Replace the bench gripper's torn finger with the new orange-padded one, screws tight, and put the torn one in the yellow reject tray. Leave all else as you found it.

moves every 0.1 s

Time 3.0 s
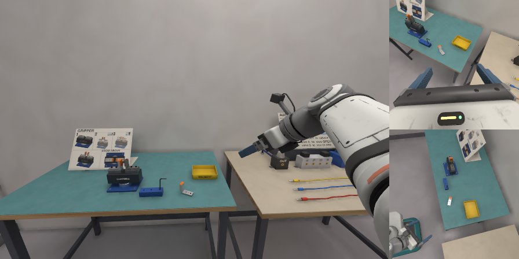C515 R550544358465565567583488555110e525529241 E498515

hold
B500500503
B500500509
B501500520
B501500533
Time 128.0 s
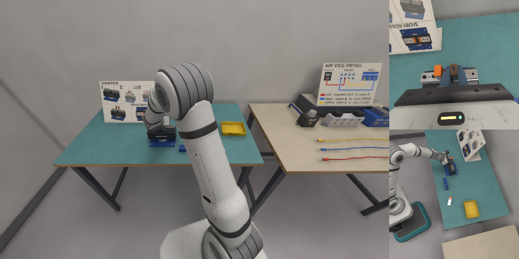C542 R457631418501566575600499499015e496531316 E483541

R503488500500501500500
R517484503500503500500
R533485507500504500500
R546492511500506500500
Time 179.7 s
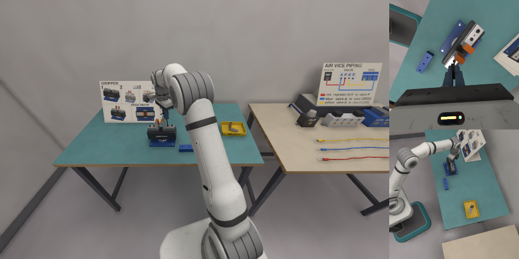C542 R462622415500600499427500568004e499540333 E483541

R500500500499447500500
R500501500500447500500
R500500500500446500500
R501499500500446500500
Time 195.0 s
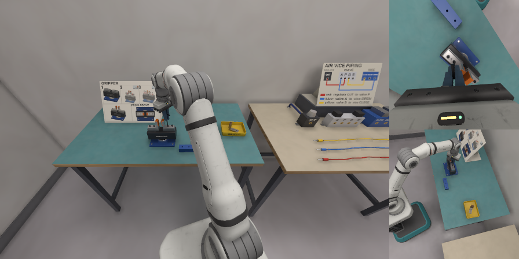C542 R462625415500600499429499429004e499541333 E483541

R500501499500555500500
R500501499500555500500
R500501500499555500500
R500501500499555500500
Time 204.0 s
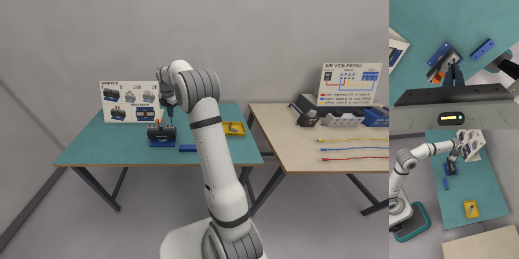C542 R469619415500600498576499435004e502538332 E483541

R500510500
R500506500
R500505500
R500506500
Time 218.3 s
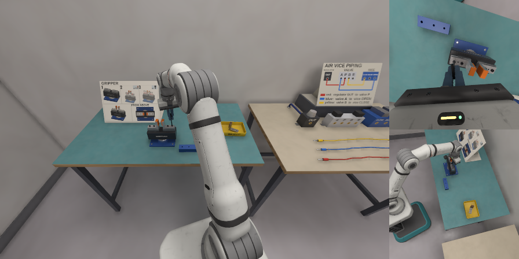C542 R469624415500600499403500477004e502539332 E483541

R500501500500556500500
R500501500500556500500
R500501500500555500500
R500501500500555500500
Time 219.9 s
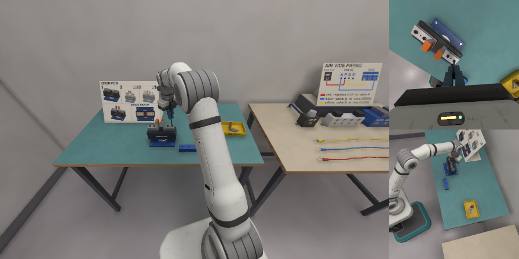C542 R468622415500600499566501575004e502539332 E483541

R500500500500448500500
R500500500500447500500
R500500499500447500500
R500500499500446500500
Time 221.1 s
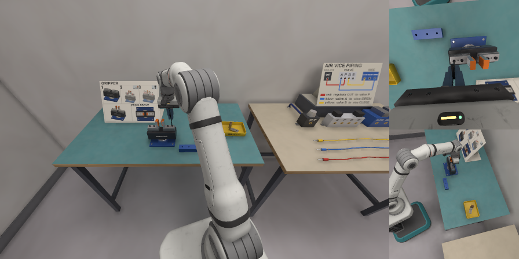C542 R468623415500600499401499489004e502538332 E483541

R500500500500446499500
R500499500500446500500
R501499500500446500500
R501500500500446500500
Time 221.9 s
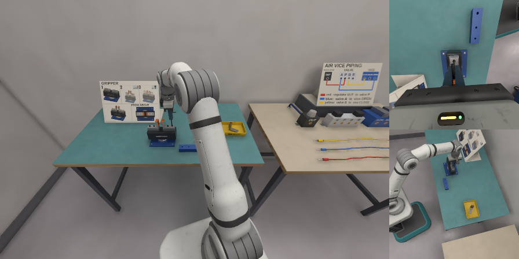C542 R469623415500600499515499401004e502539332 E483541

R500500500500447500500
R500500500500447500500
R500500500500446500500
R500500500500450500500
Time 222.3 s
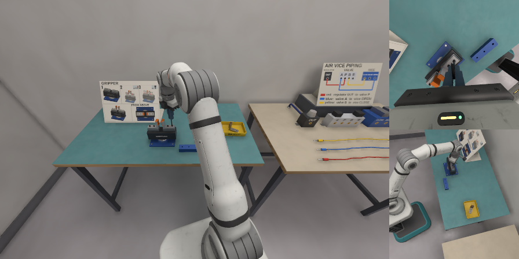C542 R469623415500600499582499443004e502539332 E483541

R500503500501469500500
R500505500501489500500
R500504500500498500500
hold
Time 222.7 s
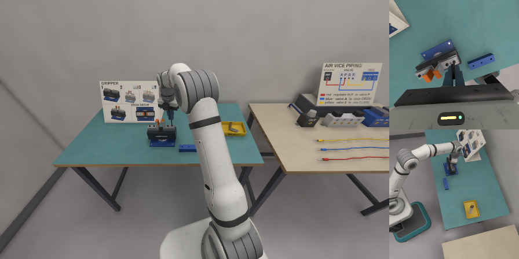C542 R469624415500600499595500467004e502539332 E483541

hold
R500501500500523500500
R500501500500546500500
R500501500500554500500
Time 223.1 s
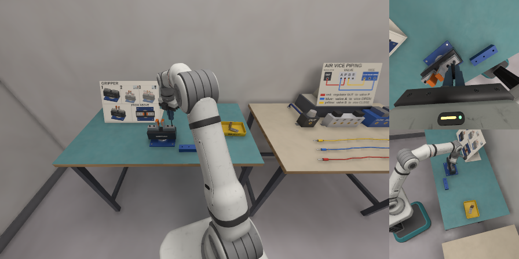C542 R469624415500600499579499439004e502539333 E483541

R500501500500555500500
R500501500500555500500
R500501500500555500500
R500501500500555500500
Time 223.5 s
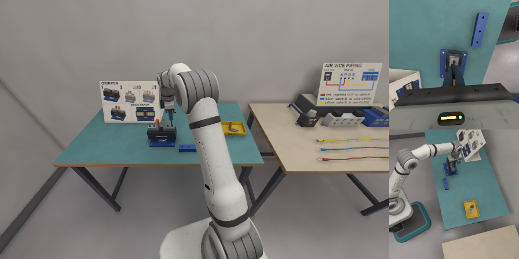C542 R469624415500600499509499400004e502539333 E483541

R500501500500555500500
R500501500500555500500
R500501500500555500500
R500501500500555500500
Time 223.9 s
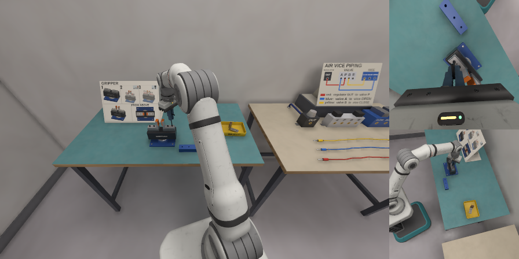C542 R469624415500600499433499426004e502539333 E483541

R500501500500555500500
R500501500500554500500
R500501500500554500500
R500501500501555500500
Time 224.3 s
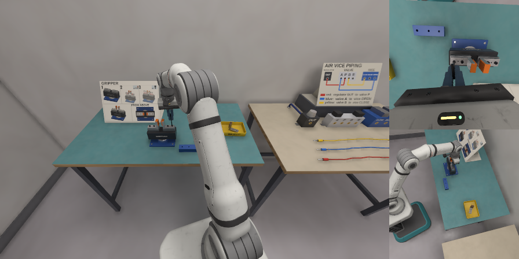C542 R469624415500600499400500498004e502539333 E483541

R500501500501555500500
R500501500500555500500
R500501500500555500500
R500501500500555500500
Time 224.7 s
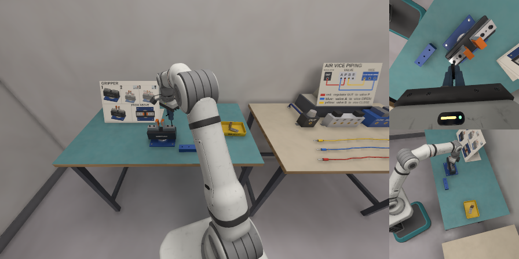C542 R468624415500600499431501572004e502539332 E483541

R500501500500554500500
R500501500500554500500
R500501500500555500500
R500501500500555500500
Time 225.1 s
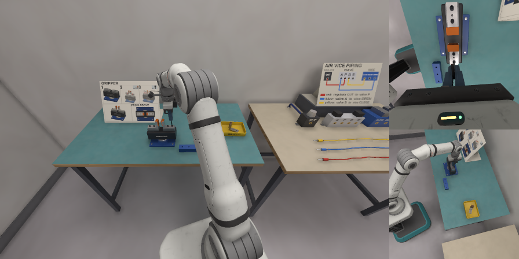C542 R468624415500600499506501600004e502539333 E483541

R500501500500555500500
R500501500500555500500
R500500500500550500500
R500497500500526500500
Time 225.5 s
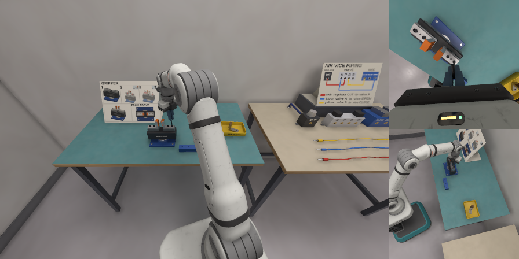C542 R468624415500600499575501566004e502539333 E483541

R500494500500498500500
R500493500501472500500
R500497499500454500500
R500500499500447500500
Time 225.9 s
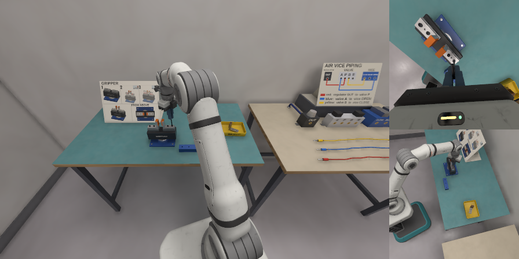C542 R468622415500600499550501586004e502539332 E483541

R500500500500447500500
R500499500500447500500
R500499500500446500500
R500500500499446500500
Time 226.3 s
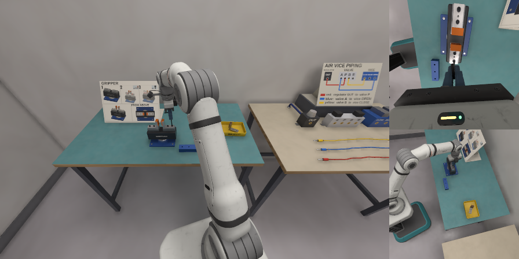C542 R468623415500600499473501596004e502539332 E483541

R500500499499447500500
R500500499500447500500
R500500500500446500500
R501500500500446500500
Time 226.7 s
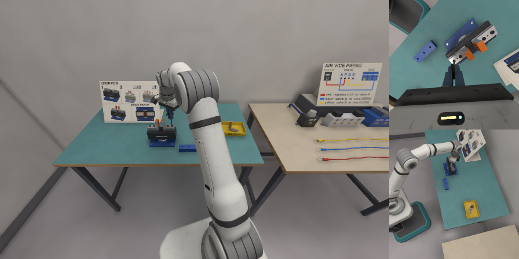C542 R468623415500600499412501547004e502539332 E483541

R501500500500447500500
R500499500500447500500
R500499500500446500500
R500500500500446500500
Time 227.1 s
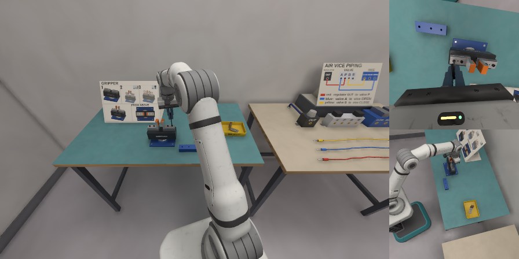C542 R468623415500600499405500469004e502539332 E483541

R501500500500446500500
R501500500500447500500
R500500500500447500500
R500500500500446500500
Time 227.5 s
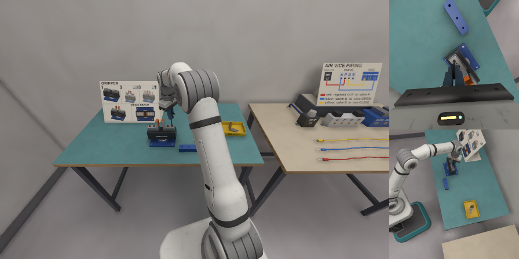C542 R469623415500600499456499410004e502539332 E483541

R500500500500446500500
R500500500500446500500
R500500500501447500500
R500500500501447500500
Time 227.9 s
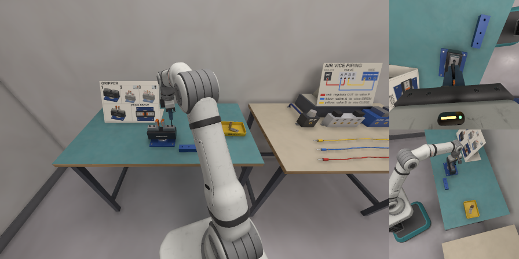C542 R469623415500600499535499406004e502539332 E483541

R500499500500446500500
R500499500500446500500
R500501500500450500500
R500503499500469500500
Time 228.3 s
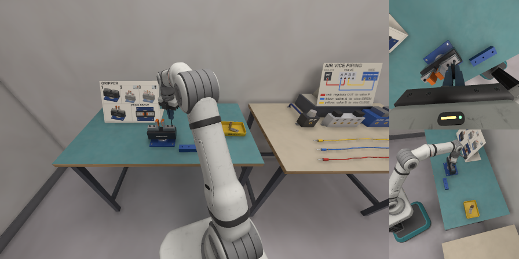C542 R469623415500600499591500458004e502539332 E483541

R500505500500489500500
R500504500
hold
hold
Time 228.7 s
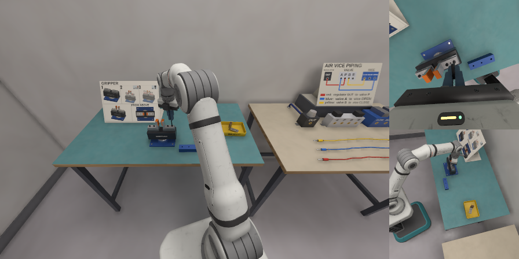C542 R469624415500600499595500467004e502539333 E483541

R500501500500523500500
R500501500500545500500
R500501500500554500500
R500501500500555500500
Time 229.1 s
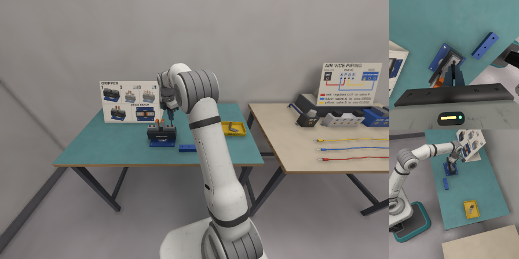C542 R469624415500600499557499418004e502539333 E483541

R500501500500555500500
R500501500500555500500
R500501500500555500500
R500501500500555500500
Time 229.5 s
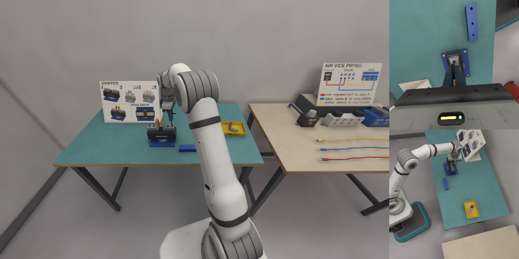C542 R469624415500600499479499402004e502539333 E483541

R500501500500556500500
R500501500500556500500
R500501500500555500500
R500501500500555500500
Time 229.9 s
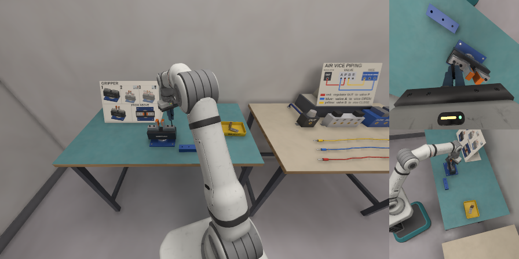C542 R469624415500600499414499449004e502539333 E483541

R500501500500555500500
R500501500500555500500
R500501500500555500500
R500501500500555500500
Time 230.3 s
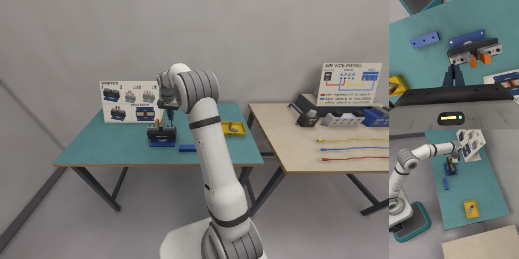C542 R468624415500600499404500529004e502539333 E483541

R500501500500555500500
R500501500500555500500
R500501500500555500500
R500501500500555500500
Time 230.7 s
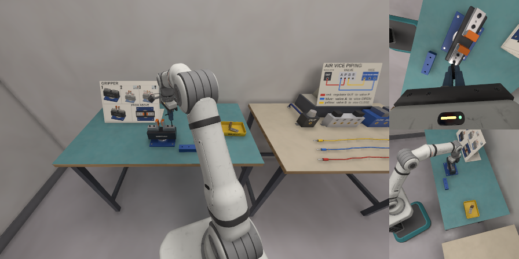C542 R468624415500600499456501590004e502539333 E483541

R500501500500555500500
R500501500500555500500
R500501500500555500500
R500501500500554500500
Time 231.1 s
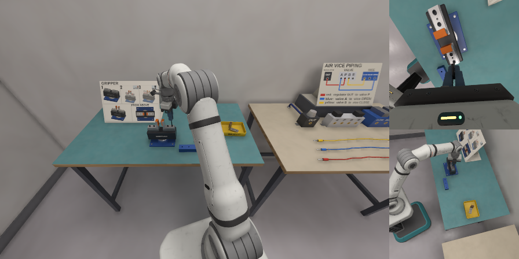C542 R468624415500600499536501593004e502539333 E483541

R500501500500554500500
R500500500500550500500
R500497500
R500494500500498500500
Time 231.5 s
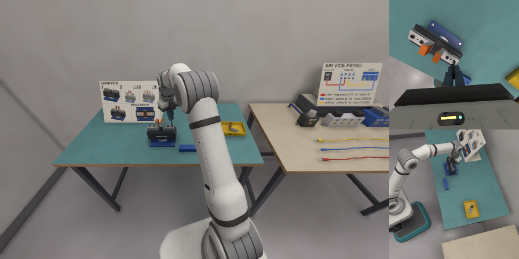C542 R469624415500600498578501563004e502539332 E483541

R500493500500472500500
R500497499500455500500
R499500500500448500500
R500500500500447500500
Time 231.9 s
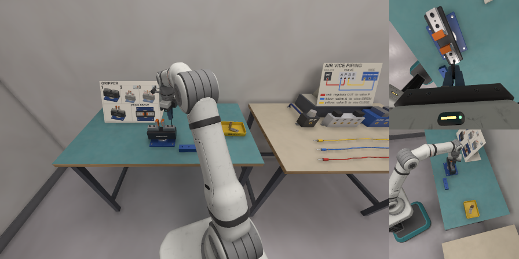C542 R468623415500600499523501597004e502539332 E483541

R500500500500446500500
R500500499500446500500
R500500499500447500500
R500499500500447500500
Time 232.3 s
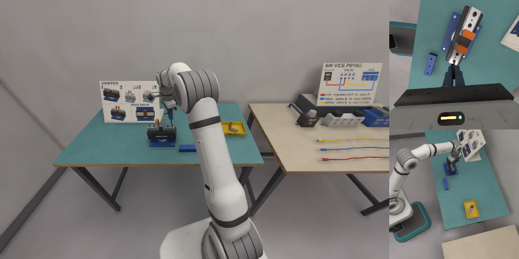C542 R468623415500600499446501584004e502539332 E483541

R501499500500446500500
R501500500500446500500
R500500499500446500500
R500500499500447500500
